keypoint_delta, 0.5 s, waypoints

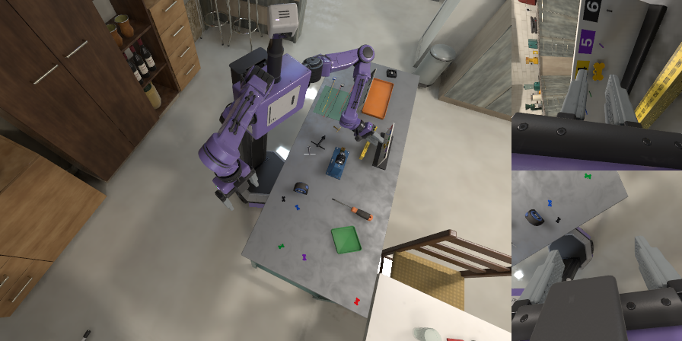R -48 660 257, 19 98 -10, -71 7 -70, 94. L 639 1029 693, 83 41 -38, -38 91 15, 26. Base. Camera 1119, -1 89 45, 100 1 0

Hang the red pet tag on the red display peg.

R500500500 L586345457394589540437626541 B500500500
